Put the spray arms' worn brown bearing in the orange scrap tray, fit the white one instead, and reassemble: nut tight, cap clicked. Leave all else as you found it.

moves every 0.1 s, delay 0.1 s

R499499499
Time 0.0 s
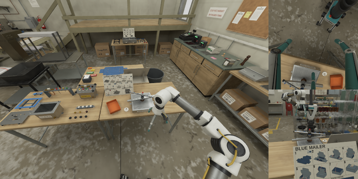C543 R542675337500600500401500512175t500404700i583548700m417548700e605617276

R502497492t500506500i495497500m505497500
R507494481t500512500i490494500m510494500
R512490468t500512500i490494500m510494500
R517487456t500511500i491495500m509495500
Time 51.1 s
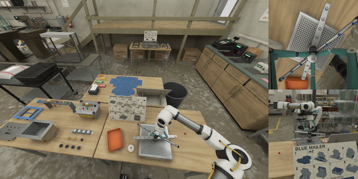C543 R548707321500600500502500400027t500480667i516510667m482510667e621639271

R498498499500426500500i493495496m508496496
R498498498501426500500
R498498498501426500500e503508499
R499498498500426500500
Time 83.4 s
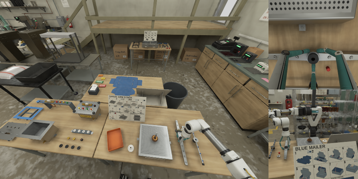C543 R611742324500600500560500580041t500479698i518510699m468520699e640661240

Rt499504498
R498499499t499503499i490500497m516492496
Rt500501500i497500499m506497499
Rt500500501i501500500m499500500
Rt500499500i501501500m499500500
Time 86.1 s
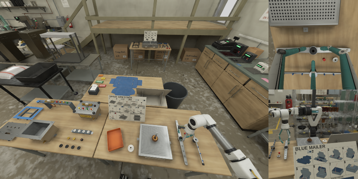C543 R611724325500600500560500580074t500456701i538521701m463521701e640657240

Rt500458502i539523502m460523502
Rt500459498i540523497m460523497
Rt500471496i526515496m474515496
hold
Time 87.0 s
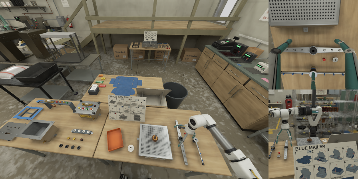C543 R611723324500600500560500580172t500408700i580546700m420546700e640657240

R495451499t500511500i491495500m509494500
R490440499t500511500i491495500m509494500
R481436499t500511500i491495500m509495500e494481514
R470437498t500511500i491495500m509495500e492478517
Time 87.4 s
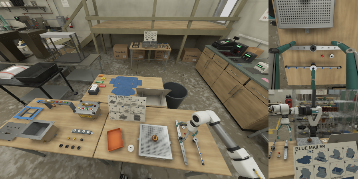C543 R608706325499600500560500580141t500424700i567539700m433538700e639653243

R458445497t500511500i491495500m510495500e490479521
R447455496t500511500i491495500m510495500e488479525
R439468496t500511500i491495500m510495500
R433479496t500511500i491495500m510494500
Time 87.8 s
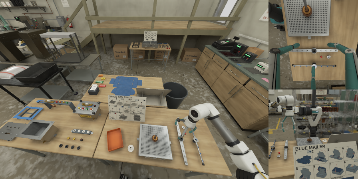C543 R593690324500600500560500580112t500439700i555532700m446532700e635645250

R430488495t500511500i491494500m510494500
R428494495t500511500i490494500m510494500
R428497495t500511499i490494500m510494500
R428500495t500512488i490494498m510494492e477491534
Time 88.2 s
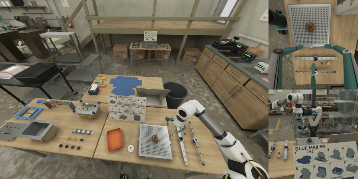C543 R571688322500600500560500580083t500454700i543525700m459524700e629642261

R431507495t500512477i490494487m510494481e476492533
R436516495t500512472i490494477m510494471
R453530496t500511481i490495472m509495477
R470542497t500509491i491495481m508495488
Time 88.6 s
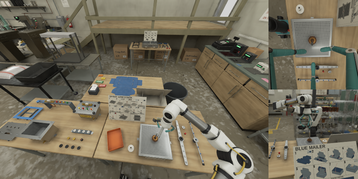C543 R550694321501600500560500580044t500473668i526515671m476514669e622640271

R486547498t500502498i493496492m502498497
R494547498t500502500i498499499m503498500
R497546499i499499499m502499499
R499545499t500505498i496498498m505497498
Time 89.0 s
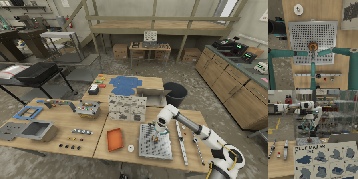C543 R548709321500600500560500580035t500476667i521512667m480512667e622647273

R499545499t500501500i499499500m501500500e504518498
R499544499
R499539499t500498501
R499533499
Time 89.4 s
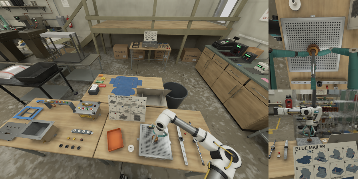C543 R548722321500600500560500580033t500477667i520511667m480512667e623653273

R499525499
R499518499
R498511499
hold
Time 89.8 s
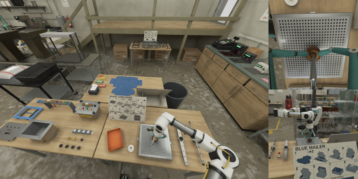C543 R548730321500600500560500580034t500476667i520511667m480512667e623656273

hold
R499499499
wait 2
Rt500505500i496498500m504497500
hold
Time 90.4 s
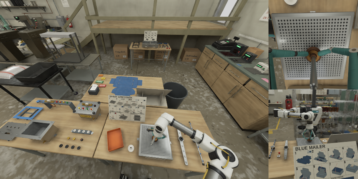C543 R548730321500600500560500580032t500478667i519511667m481511667e623656273

Rt500505500i496498500m504497500
Rt500499500i496498500m504498500
Ri496498500m504498500
Ri496498500m504498500
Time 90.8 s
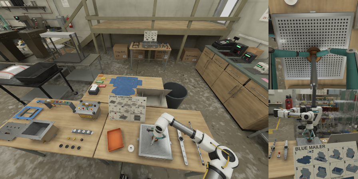C543 R548730321500600500560500580022t500480668i514508668m486508668e623656273

Rt500502499i499499499m501500499
Rt500505498i496498498m504498498
Rt500507497i493497496m507497496
Rt500506497i493496496m507496496
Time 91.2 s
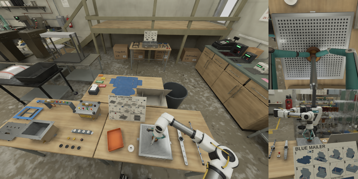C543 R548730321500600500560500580017t500484666i513507667m488507667e623656273

hold
hold
hold
hold
R499486499
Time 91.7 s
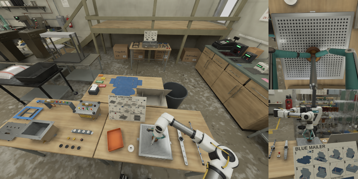C543 R548730321500600500560500580017t500484665i513507667m488506667e623656273

R499473499
R499462499t500501499i494498497m505498497
R498458499t500501500i496499498m504499498
R498457499i495499498m504498498
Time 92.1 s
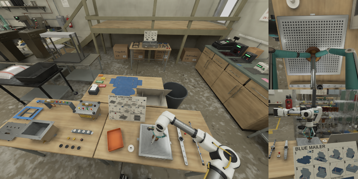C543 R548721321500600500560500580017t500484665i513507667m488507667e623653273

R498455499t500502499i494499497m505498497e498481499
R499455499t500503499i494498497m506497497e497479499
R499455499t500503498
R499456499
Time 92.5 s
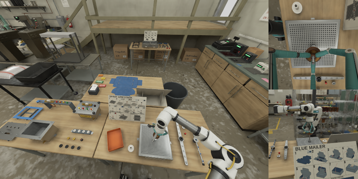C543 R548707321500600500560500580017t500484666i513507667m488506667e622646273

R497456499500499499500i494497497
R487456499500498499500
R474458500500496500500
R455469501500495500500
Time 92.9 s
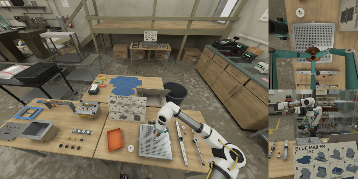C543 R545693321500600500558500581016t500484665i513507667m488506667e618640275

R440483502500494500500e462484532
R430493502500493499500m506497496
R425497502500493500500
R424498502500493500500
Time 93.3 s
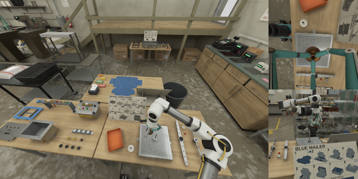C543 R522689322500600500552500586016t500484665i513507667m488506666e604635286

R424499502500494500500i493498497m506497497
R424499502500494500500e441492529
R424499502500494501500e440492525
R424499502501493501500
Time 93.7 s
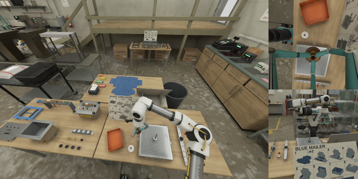C543 R499689323501600499546500589016t500484665i513507667m488506666e584632297

R424500502501493501500
R425503502501491500500
R426507502500490500500
R429517502500490500500
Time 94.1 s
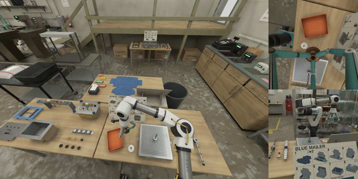C543 R478690324501600499538500593016t500484665i513507667m488506667e562631303

R434528501501491501500
R444543501501492501500
R455554500501493501500t500502499
R469563500501494501500
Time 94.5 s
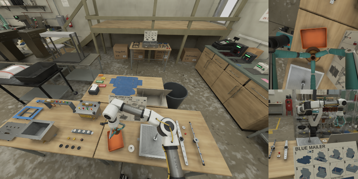C543 R458705325501600499528500596016t500484665i513507667m488506666e546637305

R480566500501495501500
R490560499501495501500
R495549499t500503499
R498530498500497500500
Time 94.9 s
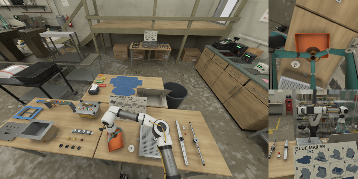C543 R455722325500600500524500597016t500484665i513507667m488506667e542648307

R499515498
hold
hold
hold
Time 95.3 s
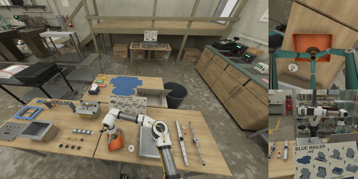C543 R455726325500600500522500597016t500484665i513507667m488506667e542650307

hold
R495510496
R490522493
R489533492e492516500
R490538494e493518500
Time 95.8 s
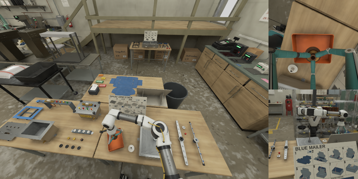C543 R453730324501600499522500597016t500484665i513507667m488506667e540653308

R494537496
R497535498
R499527499
R499520499501500501500m507498497
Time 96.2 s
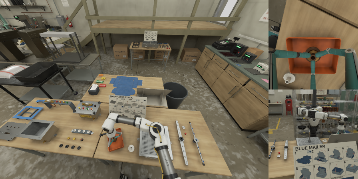C543 R451743323501600499522500597016t500484665i513507667m488506667e538659308

R499511499
hold
R500501499500500500500
Ri493498496
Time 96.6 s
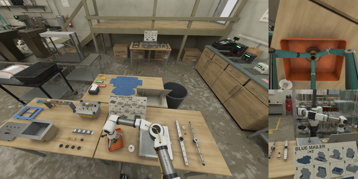C543 R451746323500600500522500597016t500484665i513507667m488507667e538660308

hold
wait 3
R499499499t500501499i497499498m503498498
Rt500501500i499500500m501500500
Rt500499500i501500500m499501500
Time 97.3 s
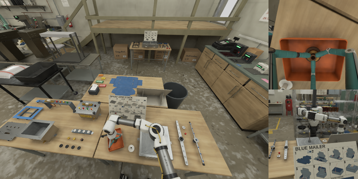C543 R451747323500600500522500597017t500484665i513507667m488507667e538660308

Rt500498500i501501500m499501500
Rt500497500i502501500m498501500
Rt500497500i502502500m498501500
Rt500492501i508505500m492505500
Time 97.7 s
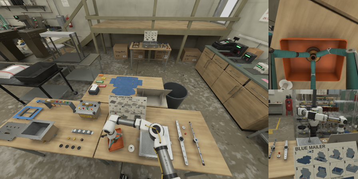C543 R451747323500600500522500597023t500481666i515508667m485508667e538660308

Rt500494501
Rt500496501
Rt500499501m498501500
hold
hold
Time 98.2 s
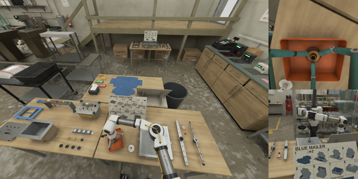C543 R451747323500600500522500597039t500474667i523513667m478513667e538660308

R499501499
R499503499
R499506499
R499507499
hold
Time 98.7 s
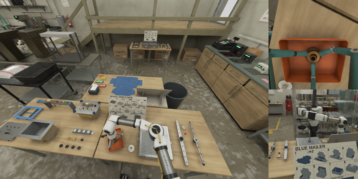C543 R451748323500600500522500597039t500474667i523513667m477513667e538661308

R500503499
hold
R500501500t500499501i499500501
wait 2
Rt500502500i497498499m503499499
Rt500504498i495497497m505497498
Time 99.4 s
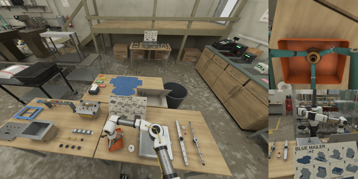C543 R451749323500600500522500597039t500474667i523513668m477513667e538662308

hold
Rt500504499m505497498
Ri496498499
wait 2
R499495499
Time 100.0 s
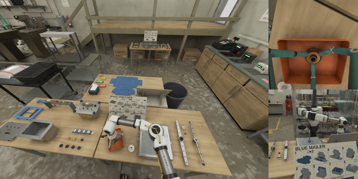C543 R451749323500600500522500597037t500476666i522513667m478512667e538662308

R499489499
R499482499
R500476499
R500472499
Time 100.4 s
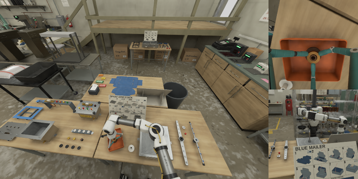C543 R451744323500600500522500597037t500476667i522513667m478512667e538659308

R499470499
R499476499
hold
hold
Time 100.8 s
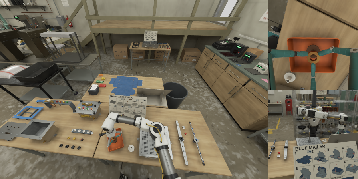C543 R451737323500600500522500597037t500476667i522513667m478512667e539655308

hold
hold
R504485497500495500500
R511473495500489500500
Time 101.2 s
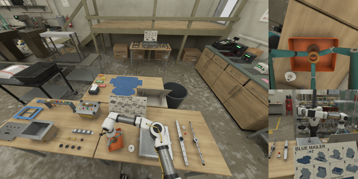C543 R452735322500600500520500598037t500476667i522513667m478512667e539655308

R526471489500479500500
R540478483500470500500
R553488477500466500500
R560493474500466499500
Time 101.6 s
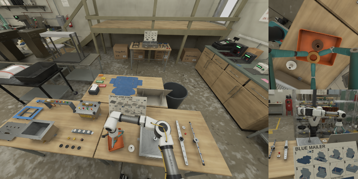C543 R462728318499600500493500600037t500476667i522513667m478512667e551651308

R564497472500467499500
R565499471499468499500
R561505473499466499500
R554512475499465499500e554507487
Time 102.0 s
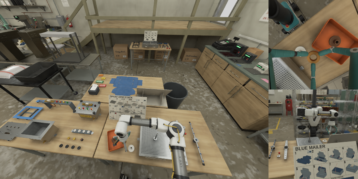C543 R485729309499600501453499588037t500476667i522513667m478512667e571651306

R538520482499470499500
R523525488499479499500
R510521494499488499500
hold
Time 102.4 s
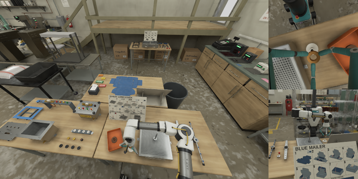C543 R492735305500600500435500576037t500476667i522513667m478512667e580654303

hold
hold
hold
hold
R499507498
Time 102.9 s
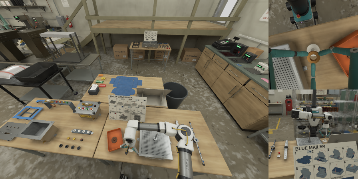C543 R493736305500600500433500574037t500476667i522513667m478512667e581655303

R500515497
R500521497
R499521497t500504498i495497498m504498499
R499517498
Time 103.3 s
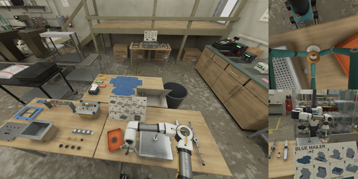C543 R493743304500600500433501574037t500476667i522513667m478513667e581658303

R499514499
R499511499
R499510499
R499510499501500500500
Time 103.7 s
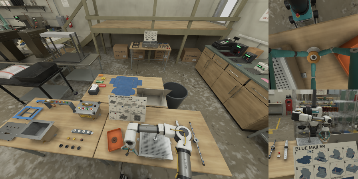C543 R493747304500600499433501574037t500476666i522513667m478513667e580661303

R499509499
R499506499
hold
hold
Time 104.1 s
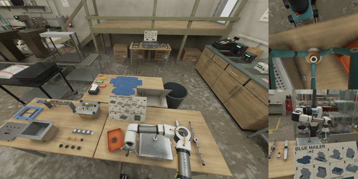C543 R493749304500600500433500574037t500476666i522513667m478513667e580662303

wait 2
Rt500502499i498499499m502498499
Rt500501500i499500500m501500500
Rt500499500i501500500m499501500
Rt500498500i501501500m499501500
Rt500498500i502501500m498501500
